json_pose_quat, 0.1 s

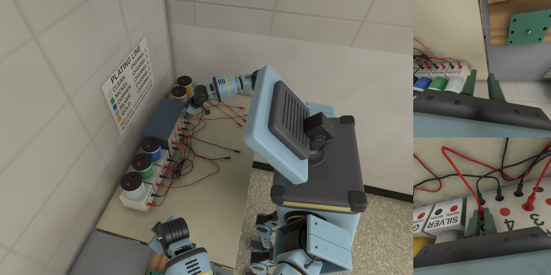R 638 -406 97, 43 1 -90, -1 100 1, 11. L 495 302 221, 40 -14 -90, 34 94 0, 26. Base. Camera 265 535 1109, 17 -62 -77, -96 -27 1
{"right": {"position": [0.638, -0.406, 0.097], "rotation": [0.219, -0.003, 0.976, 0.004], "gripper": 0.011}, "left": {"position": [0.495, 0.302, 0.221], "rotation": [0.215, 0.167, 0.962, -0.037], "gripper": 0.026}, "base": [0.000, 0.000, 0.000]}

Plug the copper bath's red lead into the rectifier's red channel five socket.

{"right": {"position": [0.638, -0.405, 0.097], "gripper": 0.026}, "left": {"position": [0.496, 0.302, 0.221]}}
